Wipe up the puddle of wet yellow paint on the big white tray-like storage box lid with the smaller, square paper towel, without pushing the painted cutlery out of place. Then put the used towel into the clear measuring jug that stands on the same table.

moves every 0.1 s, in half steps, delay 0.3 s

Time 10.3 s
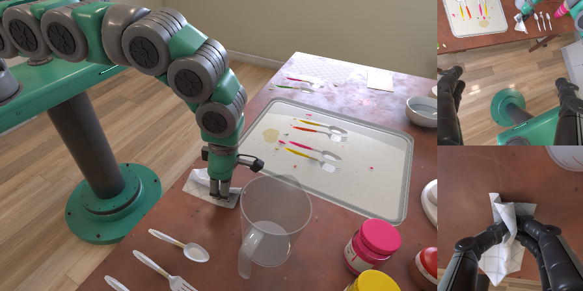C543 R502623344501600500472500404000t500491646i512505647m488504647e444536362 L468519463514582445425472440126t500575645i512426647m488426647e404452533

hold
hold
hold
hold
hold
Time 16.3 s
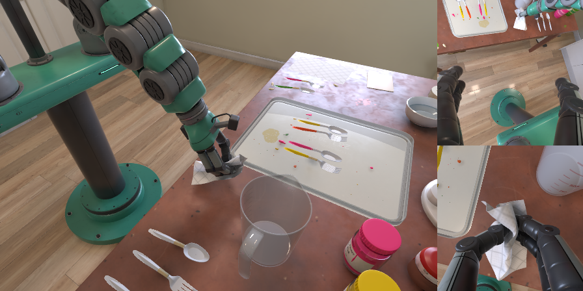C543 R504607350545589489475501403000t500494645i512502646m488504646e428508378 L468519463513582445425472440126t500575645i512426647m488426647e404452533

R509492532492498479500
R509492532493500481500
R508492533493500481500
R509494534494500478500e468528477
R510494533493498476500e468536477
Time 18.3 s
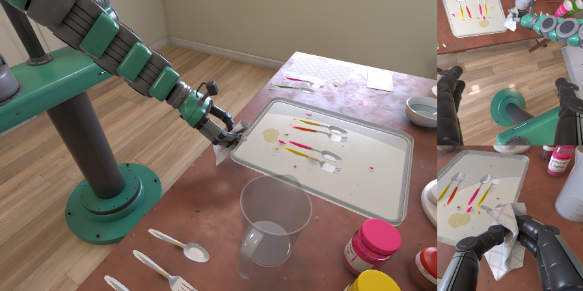C543 R509599366578560482477500403000t500494644i512502645m488504647e412511373 L468519463514582445425472440126t500575645i512426647m488426647e404452533

hold
hold
hold
hold
hold
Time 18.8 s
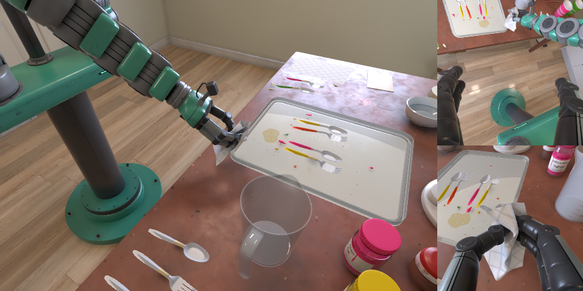C543 R509599366578560482477500403000t500494644i512502645m488504647e412511373 L468519463514582445425472440126t500575645i512426647m488426647e404452533

hold
hold
hold
hold
hold
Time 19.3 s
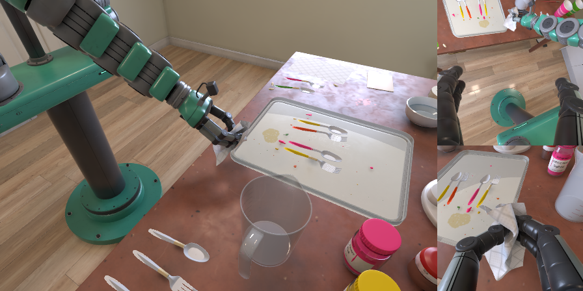C543 R509599366578560482477500403000t500494644i512502645m488504647e412511373 L468519463514582445425472440126t500575645i512426647m488426647e404452533

hold
hold
hold
hold
hold
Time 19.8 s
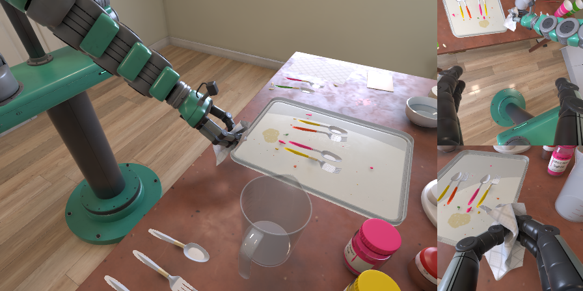C543 R509599366578560482477500403000t500494644i512502645m488504647e412511373 L468519463514582445425472440126t500575645i512426647m488426647e404452533

hold
hold
hold
hold
hold
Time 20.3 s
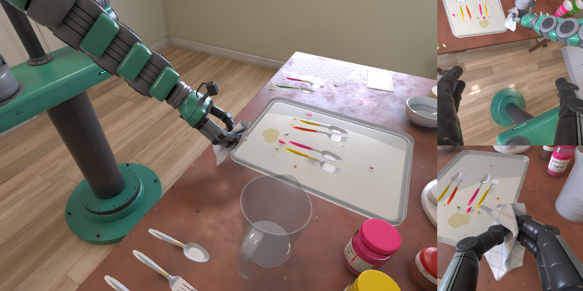C543 R509599366578560482477500403000t500494644i512502645m488504647e412511373 L468519463514582445425472440126t500575645i512426647m488426647e404452533

hold
hold
hold
hold
R522506522499498498500
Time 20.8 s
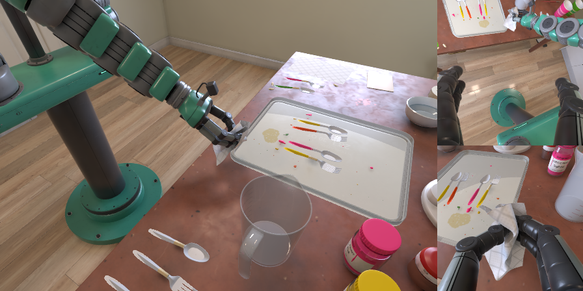C543 R509599366578560482477500403000t500494644i512502645m488504647e412511373 L468519463514582445425472440126t500575645i512426647m488426647e404452533

R546512547498496497500
R563516565500496496500m500476485
R571518574500496496500
R576516578499494494500
R575516581499494494500
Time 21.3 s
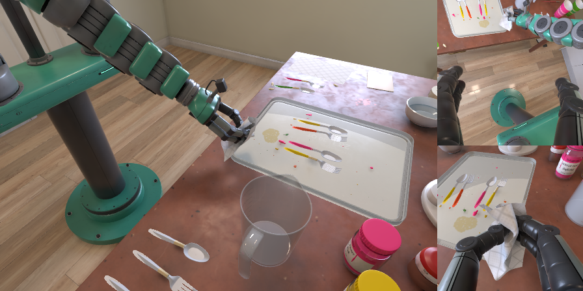C543 R515601373579559483479499402000t500494644i512502645m488504647e416513377 L468519463514582445425472440126t500575645i512426647m488426647e404452533

R576518578499496494500
R574520579499496494500
R568536572499494494500
R553554559497494495500
R530558531497496495500
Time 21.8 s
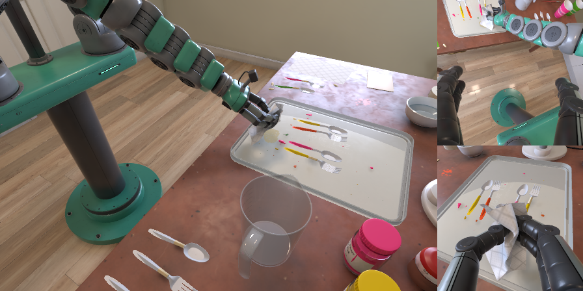C543 R536605393582556487484500401000t500495644i512502645m488504646e432522397 L468519463514582445425472440126t500575645i512426647m488426647e404452532

R510556513
R499544503
R498532504
R498516501 L500500500
hold
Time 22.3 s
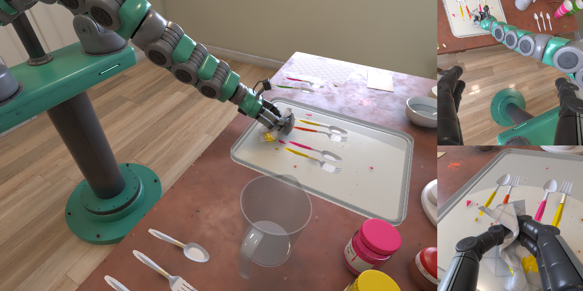C543 R546618403584553489488500401000t500495644i512502645m488504646e440538411 L468519463514582445425472440126t500575645i512426647m488426647e404452532

hold
hold
hold
hold
hold
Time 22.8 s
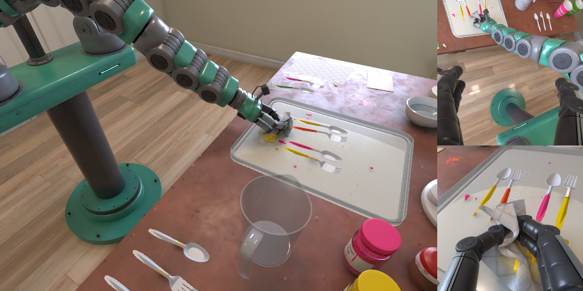C543 R545621404584553490488500401000t500495644i512502645m488504646e441540412 L468519463514582445425472440126t500575645i512426647m488426647e404452533

hold
hold
hold
hold
hold
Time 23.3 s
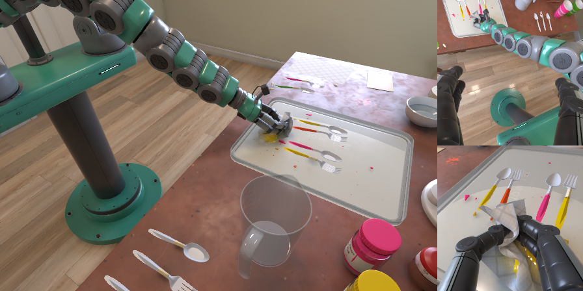C543 R545621404584553490488500401000t500495644i512502645m488504646e441540412 L468519463514582445425472440126t500575645i512426647m488426647e404452533

hold
R501484497500502500500
R501466497498504501500
R500460496496508500500t500527483i500479488m500478487
R496470493495512503500t500522487i500483491m500482490
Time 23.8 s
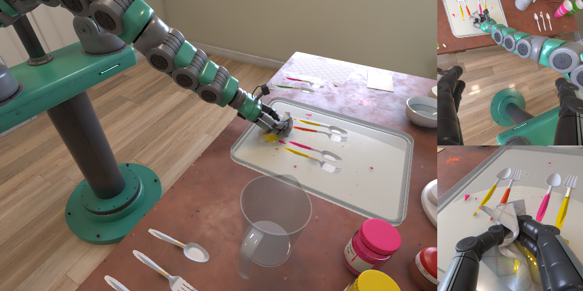C543 R545621404584553489488500401000t500495644i512502645m488504646e441540412 L468519463514582445425472440126t500575645i512426647m488426647e404452533

R495474491493514504500t500516491i500488494m500486493
R491484484492516507500t500513493i500490495m500489494
R485508474489520509500
R485528470489522509500
R488540484492518507500t500516492i500488494m500487493
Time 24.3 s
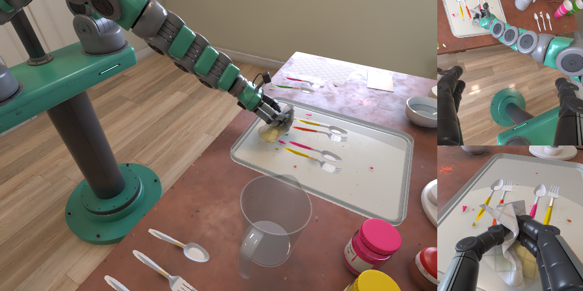C543 R544612402582554479478495402000t500494644i512502645m488504647e440533414 L468519463514582445425472440126t500575645i512426647m488426647e404452532

R495538496495512503500t500519490i500485493m500484492
R498530501497506502500t500516491i500488494m500486493
R500518500t500513493i500490495m500488494
hold
Rt500514493i500489495
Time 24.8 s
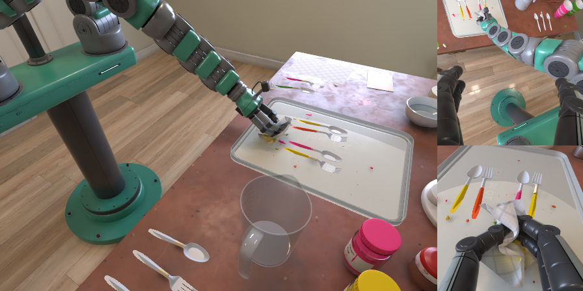C543 R541620397574557464465486407000t500494644i512502646m488504647e445535422 L468519463514582445425472440126t500575645i512426647m488426647e404452532

Rt500517490i500487493m500485492
Rt500520488i500484492m500483491
Rt500523486i500482490m500480489
Rt500526483i500479488m500478487
Rt500528481i500477487m500476486
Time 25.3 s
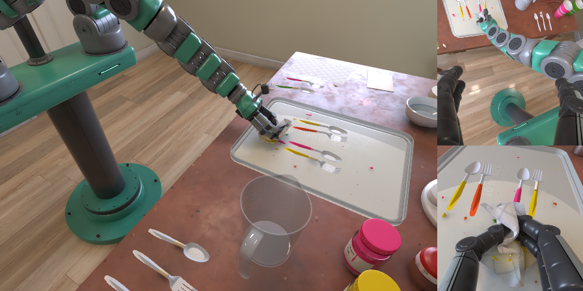C543 R541621397574557463465486407000t500494644i512502645m488504647e446537423 L468519463514582445425472440126t500575645i512426647m488426647e404452533

Rt500529480m500475485
hold
hold
hold
hold
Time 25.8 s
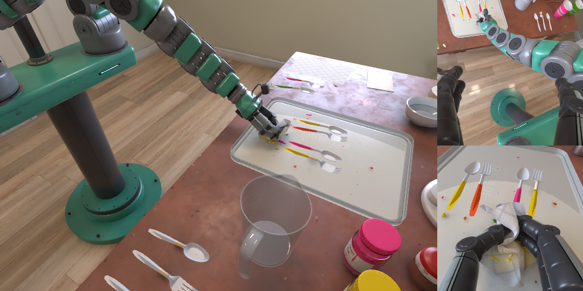C543 R541621396574557463465486408000t500495644i512502645m488504646e446537423 L468519463514582445425472440126t500575645i512426647m488426647e404452533

hold
hold
hold
R503496501
R501480502498504501500
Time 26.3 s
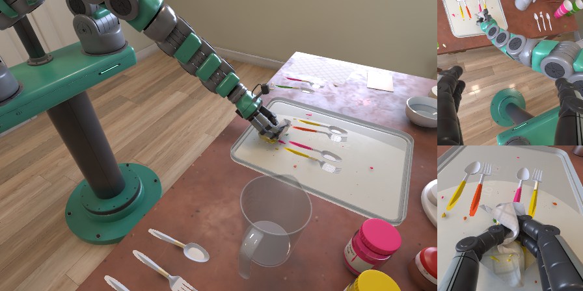C543 R541621396574557463465486408000t500495644i512502645m488504646e446537423 L468519463514582445425472440126t500575645i512426647m488426647e404452533

R500460496497508502500t500528481m500476486
R495450484492518507500t500523486i500482490m500480489
R491462473488526512500t500518490i500486493m500485492
R483496466486530513500t500515492i500488494m500487493
R481526467486530513500t500519490i500486493m500484492
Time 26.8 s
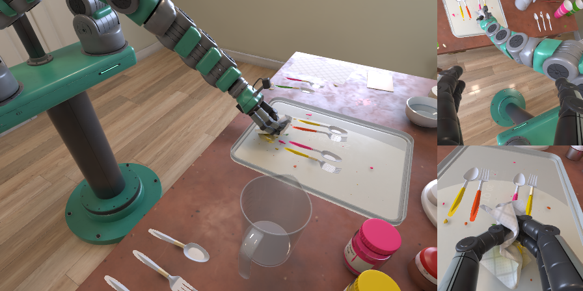C543 R541617396572557460462484409000t500495644i512502645m488504646e446534424 L468519463514582445425472440126t500575645i512426647m488426647e404452533

R491536480489522509500t500522487i500483491m500482490
R497540495492514507500t500525484i500481489m500479488
R498532501t500527481i500478487m500477486
R499520503t500529480i500477486m500475485
R500514500t500526483i500480488m500478487
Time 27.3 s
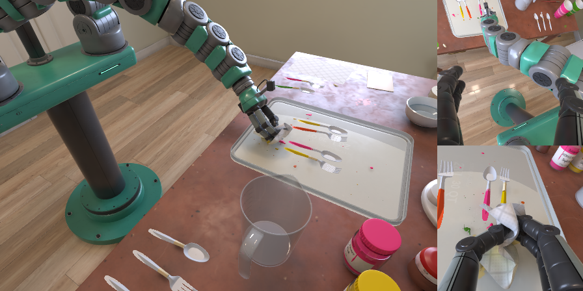C543 R538618388553559439444471422000t500495644i512502646m488504647e450537432 L468519463514582445425472440126t500575645i512426647m488426647e404452532

R500506500t500520488i500484492m500482491
Rt500515492i500488494m500487493
R500502500t500513493i500490495m500489494
Rt500514493i500489495m500488494
Rt500516491i500487494m500486493
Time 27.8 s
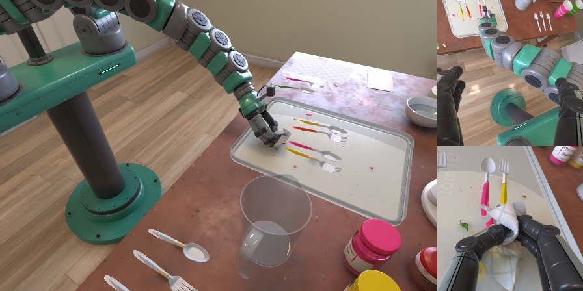C543 R538621388552558437443469424000t500495644i512502645m488504646e451542435 L468519463514582445425472440126t500575645i512426647m488426647e404452533

Rt500518490i500486493m500484492
Rt500520488i500484492m500483491
Rt500523486i500482490m500480489
Rt500526483i500479488m500478487
Rt500528481i500477487m500476486
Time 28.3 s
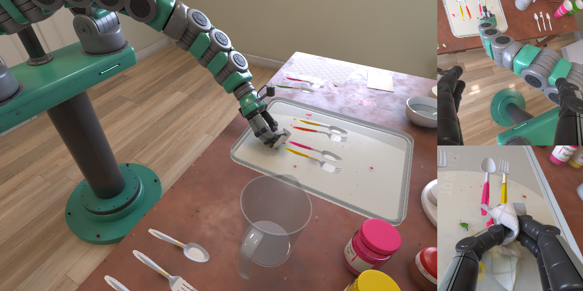C543 R538622388552558437443469424000t500494644i512502646m488504646e451542435 L468519463514582445425472440126t500575645i512426647m488426647e404452533

Rt500528480i500477486m500475485
hold
hold
R500478500502498499500
R499454498503496498500
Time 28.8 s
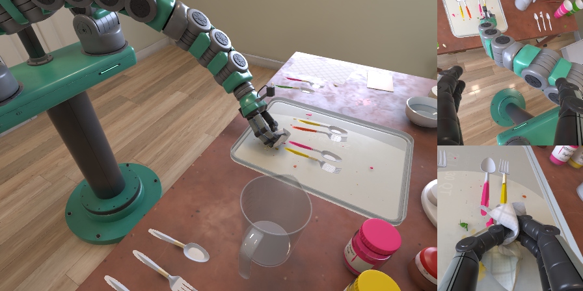C543 R538622388552558437443469424000t500495644i512502645m488504646e451542435 L468519463514582445425472440126t500575645i512426647m488426647e404452533

R490434492507490496500e469432463
R480426486512484493500e452414438
R464438477515480494500
R449456468517478493500
R433474461518476494500
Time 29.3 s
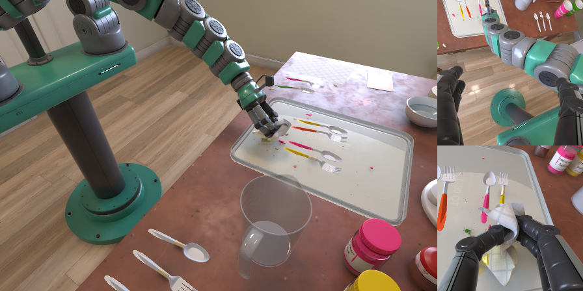C543 R537613388556558441446472421000t500495644i512502645m488504646e448534431 L468519463513582444425472440126t500575645i512426647m488426647e404452533

R422482458518476494500t500528481e418446365
R415486455518476494500e409460356
R420486454519478496500e407476362
R434488462517480497500e412492378
R450490469512486497500e429502407
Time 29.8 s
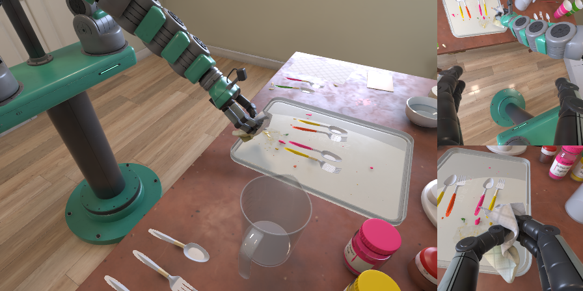C543 R523602380571560462462487409000t500495644i512502645m488503646e429515402 L468519463513582444425471440126t500575645i512426647m488426647e404452533

R465494479508490498500e448504435
R482496485506494499500
R493500492503496501500
Rt500524485i500480489m500480488
Rt500519489i500485492m500484491
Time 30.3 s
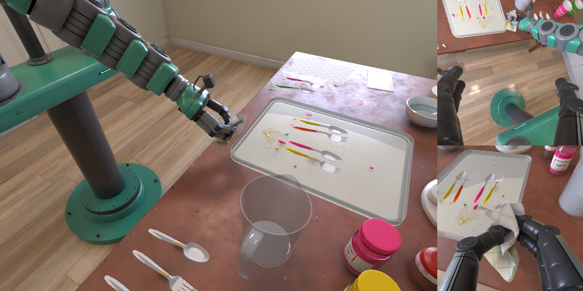C543 R506599372578559480476499403000t500495644i512502645m488503646e409514374 L468519463513582444425471440126t500575645i512426647m488426647e404452533

Rt500513493i500489495m500489494
R500500500t500512494i500490495m500489495
hold
hold
hold
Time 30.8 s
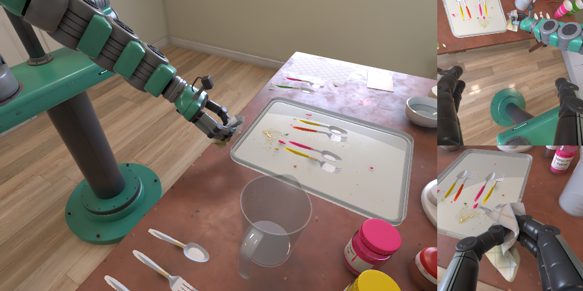C543 R506599371578560482477500403000t500495644i512502646m488504646e408513372 L468519463514582445425472440126t500575645i512426647m488426647e404452533

hold
hold
R524508516495508503500
R550516533488518507500
R568522548482524508500t500514493i500488495m500488494e608500648
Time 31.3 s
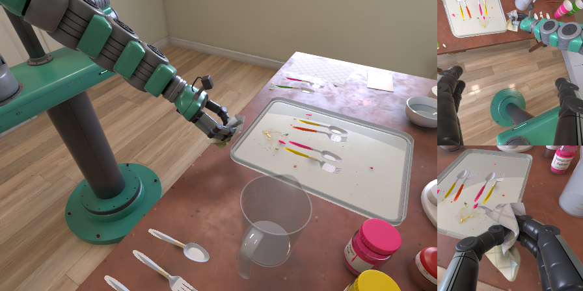C543 R506599371578560482477500403000t500495644i512503646m488504646e408513372 L468519463514582445425472440126t500575645i512426647m488426647e404452533

R577522557480526509500t500519489i500485492m500484491e603522660
R575524556478528510500t500522487i500482490m500482490e597540661
R569522555480528509500t500525484i500480488m500480488
R557532550479526508500t500527482i500478487m500478487
R541546538479524508500t500528481i500477486m500476486
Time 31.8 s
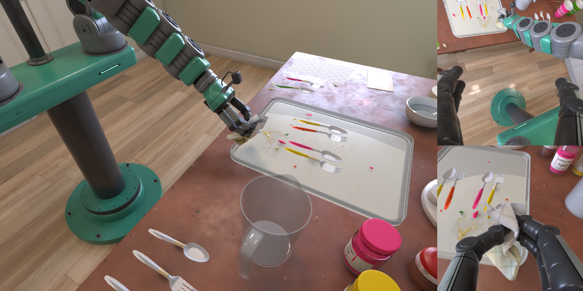C543 R521604381568562462462486409000t500495644i512503646m488503646e428514399 L468519463514582445425472440126t500575645i512426647m488426647e404452532

R528554528482522506500
R516552519488516503500
R505546509491508501500
R500538504
R501524502497502499500t500525484i500479488m500479488
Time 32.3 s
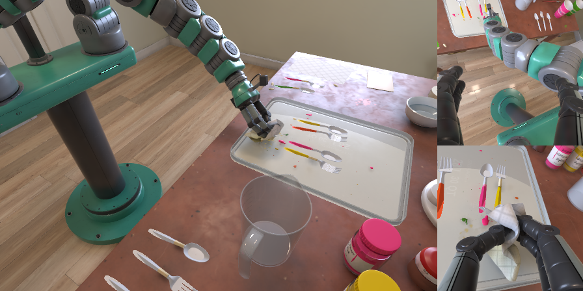C543 R533615389552560439445469422000t500496644i512502646m488503646e446532432 L468519463514582445425472440126t500575645i512426647m488426647e404452532

Rt500520488i500484491m500483491
R502502499t500514492i500488494m500488494
Rt500516491i500486493m500486493
Rt500519489i500484492m500484492
Rt500522487i500481490m500481490
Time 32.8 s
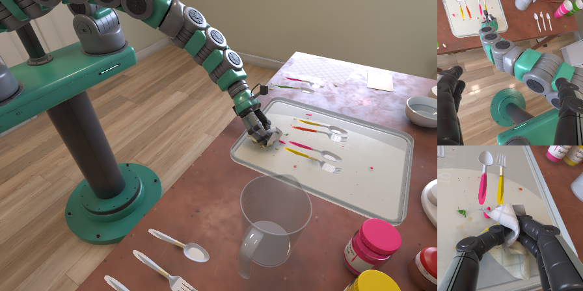C543 R533622390550558436443466425000t500495644i512503646m488503646e449541437 L468519463514582445425472440126t500575645i512426647m488426647e404452533

Rt500525484i500479488m500479488
Rt500528481i500477486m500477486
Rm500476486
hold
hold
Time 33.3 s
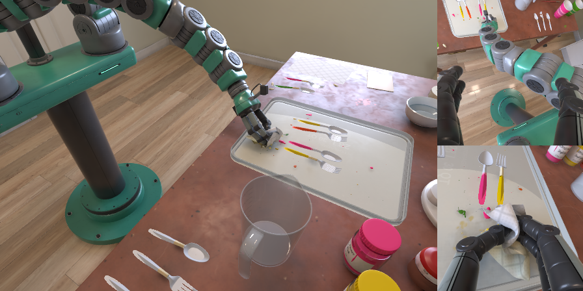C543 R533622390550558436443466425000t500495644i512502646m488503646e449541437 L468519463514582445425472440126t500575645i512426647m488426647e404452533

hold
hold
hold
hold
hold
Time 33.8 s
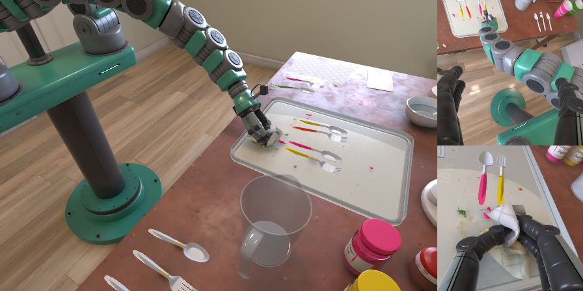C543 R533622390550558436443466425000t500496644i512502646m488503646e449541437 L468519463514582445425472440126t500575645i512426647m488426647e404452533

hold
hold
hold
hold
hold
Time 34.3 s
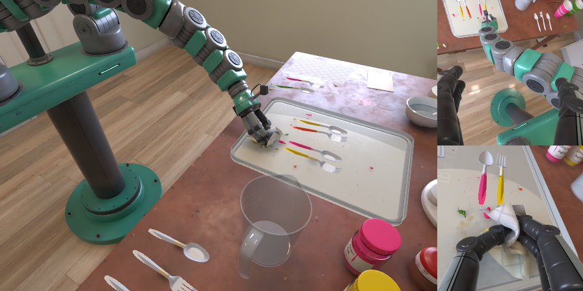C543 R533622390550558436443466425000t500496644i512502646m488503646e449541437 L468519463514582445425472440126t500575645i512426647m488426647e404452533

hold
hold
hold
R500480500502498499500
R499456498503494498500
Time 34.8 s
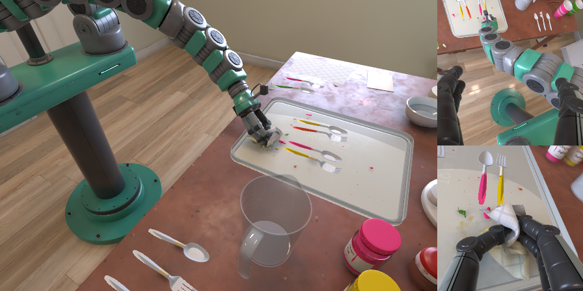C543 R533622390550558436443466425000t500496644i512502646m488503646e449541437 L468519463514582445425472440126t500575645i512426647m488426647e404452533

R494436490509488495500
R486432485515482494500
R473438474518478492500
R456456461518474492500
R443470450521474492500e422444351
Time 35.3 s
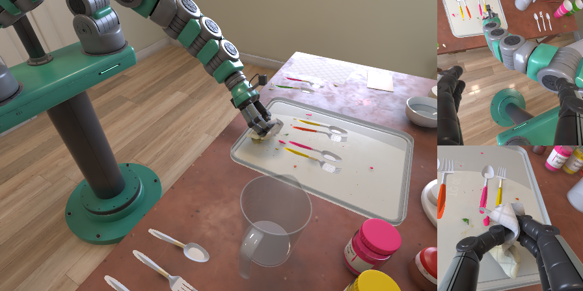C543 R532612389556559442447471420000t500496644i512502646m488503646e446532432 L468519463513582444425472440126t500575645i512426647m488426647e404452533

R433478442521474492500
R435484445521476492500
R441488451519478493500
R452488458516482495500
R466492466510486497500
